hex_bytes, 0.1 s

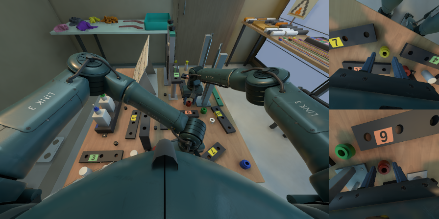R 154 524 497, -1 100 0, -100 -1 -5, 46. L 76 484 155, 0 100 1, -98 0 -22, 46. Base. Head 0 50. Camera 547, 0 77 64, 100 0 0

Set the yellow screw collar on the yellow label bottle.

8057FF80A800800800943800800800800800800948800800800800800
